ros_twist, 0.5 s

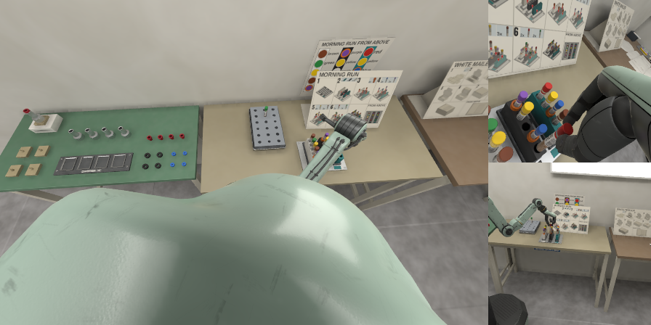R 637 -169 180, 0 0 -100, 85 -53 0, 4, tips 20 40 148, 21 73 151, 8 53 84, -13 50 75. Base. Camera 86 27 853, 39 19 -90, 44 -90 0

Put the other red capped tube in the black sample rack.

twist: {linear: {x: -0.005, y: -0.002, z: -0.027}, angular: {x: -0.02, y: -0.06, z: 0.00}}
gripper: {position: 0.000}
thumb: {thumb_x: 0.000, thumb_y: 0.000, thumb_z: 0.000}
index: {index_x: 0.000, index_y: 0.000, index_z: 0.000}
middle: {middle_x: 0.000, middle_y: 0.000, middle_z: 0.000}
ring: {ring_x: 0.000, ring_y: 0.000, ring_z: 0.000}
cmd_vel: {linear: {x: 0.000, y: 0.000}, angular: {z: 0.000}}
